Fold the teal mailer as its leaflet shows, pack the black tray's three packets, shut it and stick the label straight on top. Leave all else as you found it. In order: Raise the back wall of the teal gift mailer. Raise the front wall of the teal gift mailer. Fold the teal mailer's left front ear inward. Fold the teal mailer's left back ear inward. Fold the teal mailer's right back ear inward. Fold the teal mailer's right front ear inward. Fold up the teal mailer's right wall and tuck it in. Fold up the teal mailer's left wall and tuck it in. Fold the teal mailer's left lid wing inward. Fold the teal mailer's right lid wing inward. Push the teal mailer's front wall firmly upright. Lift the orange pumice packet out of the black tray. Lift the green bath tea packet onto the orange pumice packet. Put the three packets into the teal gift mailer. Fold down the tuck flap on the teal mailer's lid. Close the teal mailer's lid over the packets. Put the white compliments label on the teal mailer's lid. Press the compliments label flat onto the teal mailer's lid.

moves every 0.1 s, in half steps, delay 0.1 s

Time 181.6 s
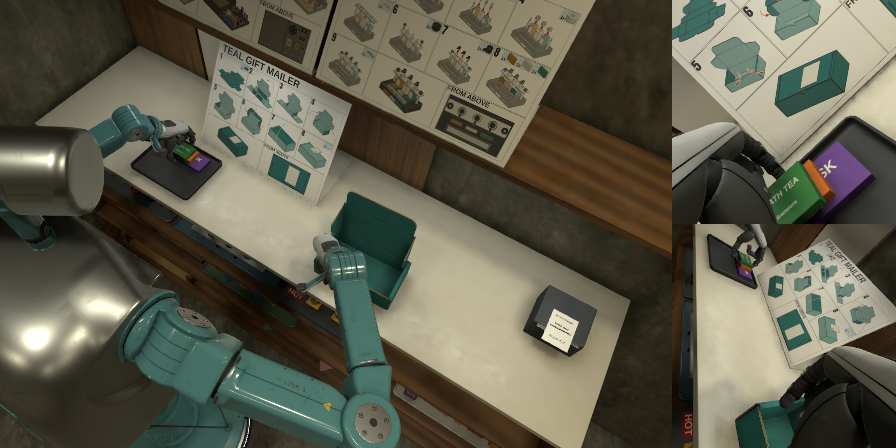C558 R504752380499600503478496598033t515514625i515580625m506543574e519699284 L403777481500600500446500416040t515491624i515416625m506456574e331740420

hold
L498502498
L497502494
L493500489
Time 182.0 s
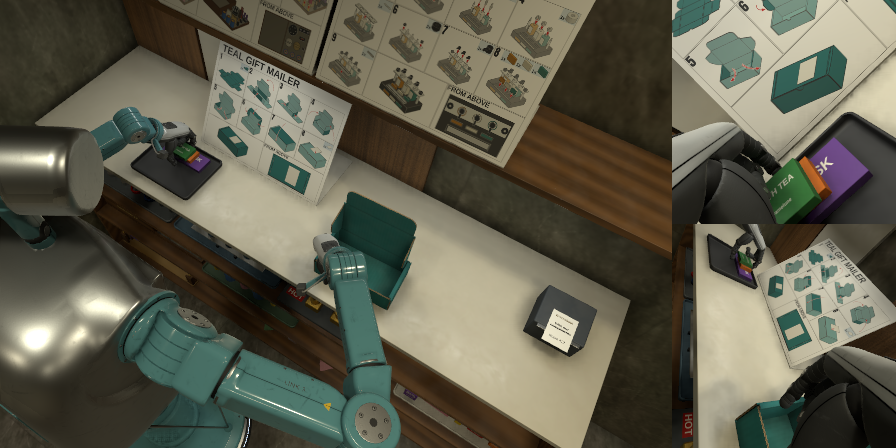C558 R504752380499600503478496598033t515514625i515580625m506543574e519699284 L403778481500600500445500416040t515491624i515416625m506456574e331740420

L491500489
L493500491
hold
hold
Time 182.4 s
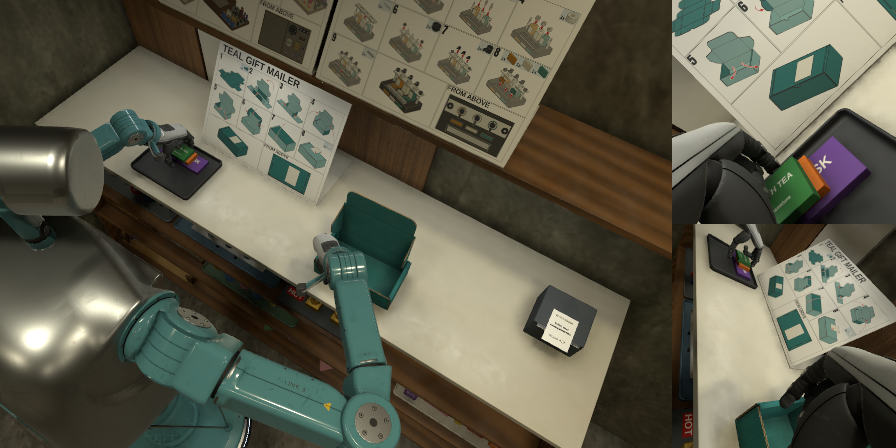C558 R504752380499600503478496598033t515514625i515580625m506543574e519699284 L402778479500600501446501416040t515491624i515416625m506456574e329741418

L502502502
L504504504
L505510505
L504514504
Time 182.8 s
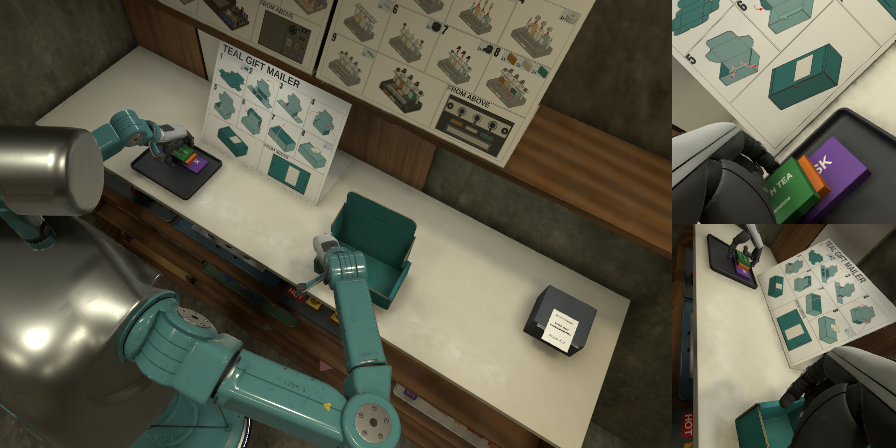C558 R504752380499600503478496598033t515514625i515580625m506543574e519699284 L402779479500600500446500416040t515491624i515416625m506456574e329741418

L502510502
hold
hold
Lt500498500i500503500
L500504502t500492500i500509500
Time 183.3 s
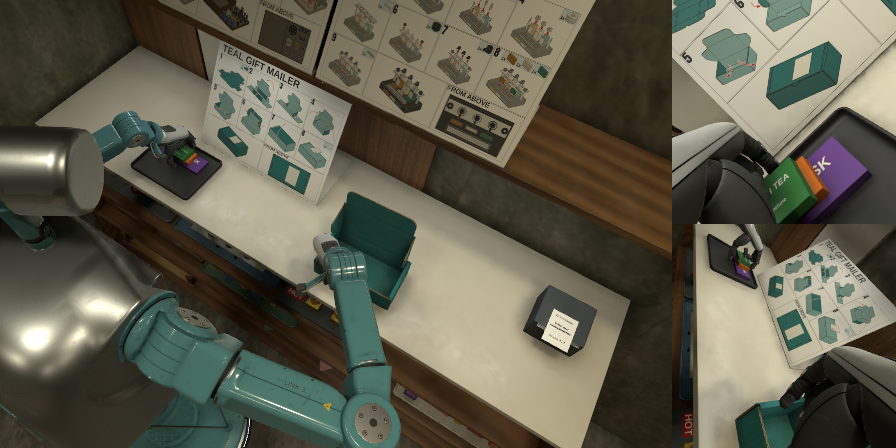C558 R504752380499600504478496598033t515514625i515580625m506543574e519699284 L403780480500600501445501416040t515491624i515416625m506457573e330741418

Lt500489500i500511500
L500504502t500490500i500505500
Lt500501500
Lt500498499i501506499m500500499
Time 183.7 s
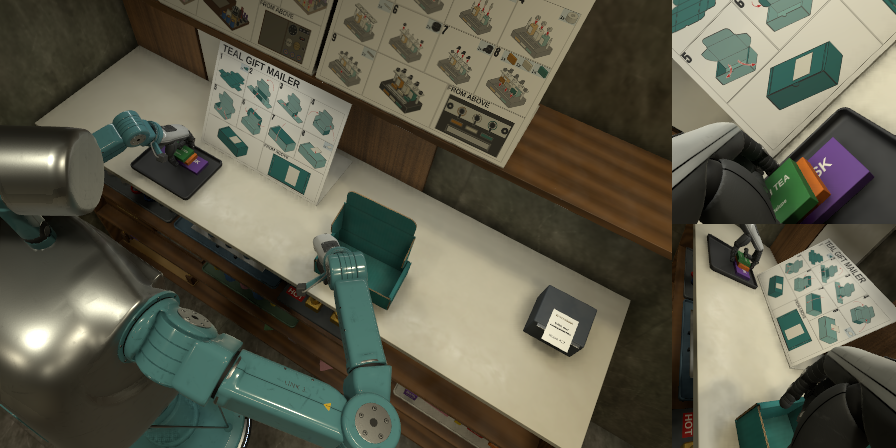C558 R504752380499600503478496598033t515514625i515580625m506543574e519699284 L403780480500600501445501416030t515484625i515422625m506457573e330741419

L500502500t501493499i502511499m500500497
L500498500t501491499
L500490500t501488498i501513498m500500497
L500478500t501487498m500500497
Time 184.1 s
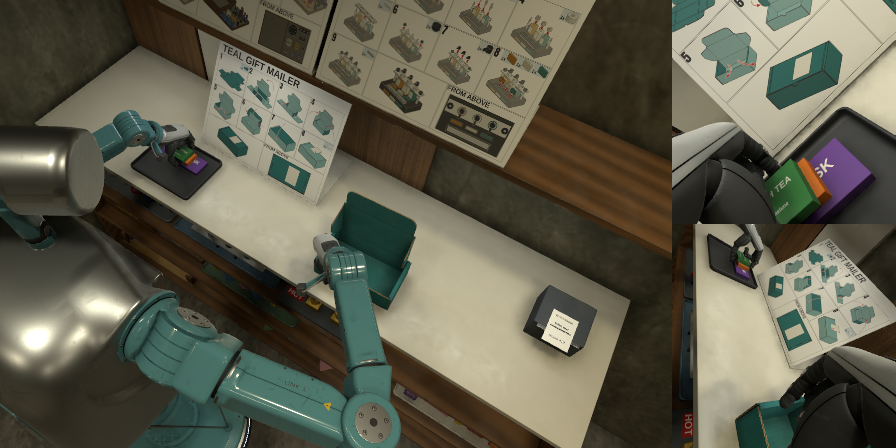C558 R504752380499600503478496598033t515514625i515580625m506543574e519699284 L403780480500600500445500416029t515485624i516425625m506457571e330741419

L500460500m500500497
L500448500m500500497
L500462500m500500497
hold
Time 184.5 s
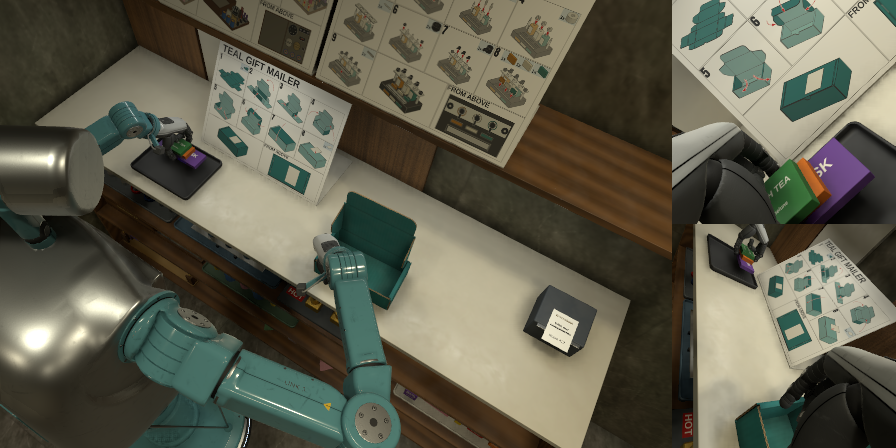C558 R504752380499600503478496598033t515514625i515580625m506543574e519699284 L403772480500600501446501416028t515484624i515425625m506456567e330739421

L500498500498500500500m500500497
hold
hold
L498480498m500499499
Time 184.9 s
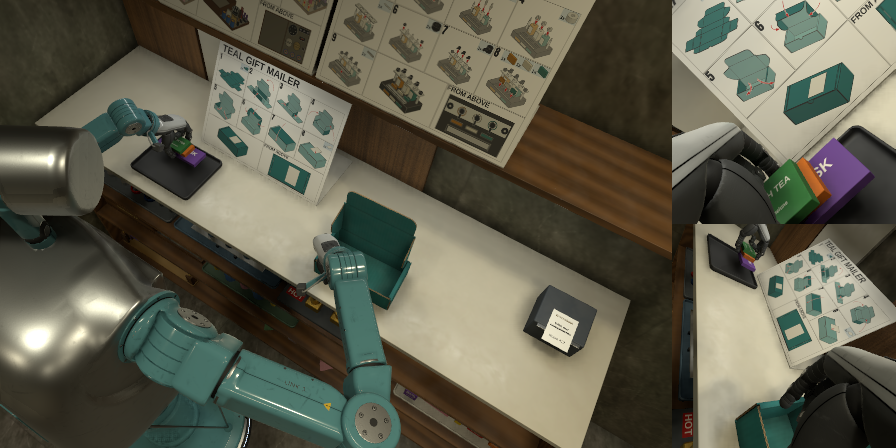C558 R504752380499600503478496598033t515514625i515580625m506543574e519699284 L403771480500600500446500416028t515484624i515425625m506456564e330739421

L497460494
L492458479
L484472464
L478480449
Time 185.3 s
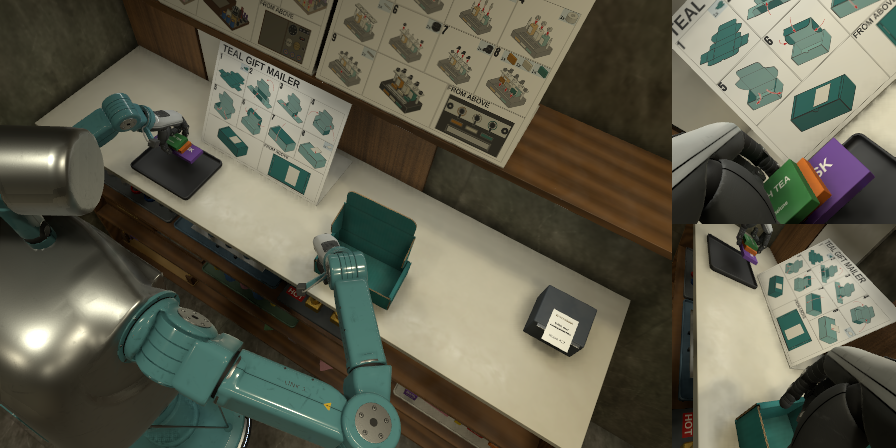C558 R504752380499600503478496598033t515514625i515580625m506543574e519699284 L402764477500600500446500416029t515484624i515425625m506456563e329738422

L475482441500498500500
L473482436
L475482439
L484488462
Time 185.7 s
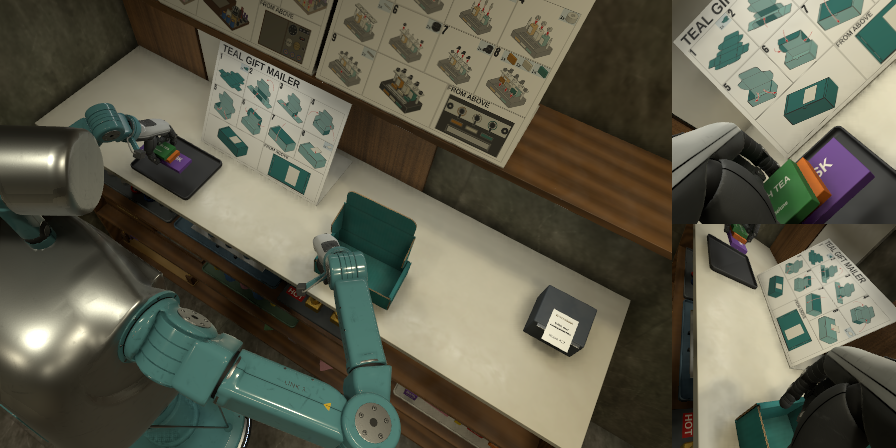C558 R504752380499600504478496598033t515514625i515580625m506543574e519699284 L396760465501600500446501416029t515484624i515425625m506456563e321738418

hold
L500500500
hold
hold
